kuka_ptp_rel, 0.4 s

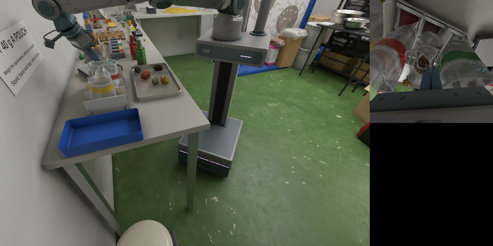R joints 23 80 -62 38 47 99 142, 535 -422 962, -37 12 -92, -31 -95 0, 1. Torso joints 601. Base. Camera 1029 191 1236, -69 -30 -66, -40 92 0

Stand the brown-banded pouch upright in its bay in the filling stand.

PTP_REL {A1 0.02, A2 0.89, A3 0.45, A4 -0.17, A5 0.19, A6 -0.84, A7 0.40}
GRIP(2.4)
